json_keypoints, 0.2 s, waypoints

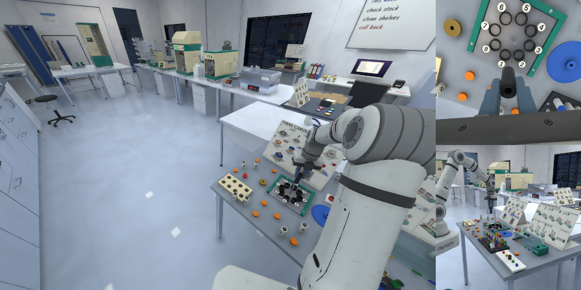R 573 -73 205, -1 0 -100, 1 -100 0, 20. Base. Camera 8 174 746, 77 22 -60, 28 -96 0
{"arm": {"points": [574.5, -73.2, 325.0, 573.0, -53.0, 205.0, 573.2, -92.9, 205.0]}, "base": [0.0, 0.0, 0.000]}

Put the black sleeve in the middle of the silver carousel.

{"arm": {"points": [604.8, -85.8, 312.7, 603.9, -68.5, 192.8, 604.2, -103.0, 192.7]}, "base": [-0.3, 0.0, 0.000]}
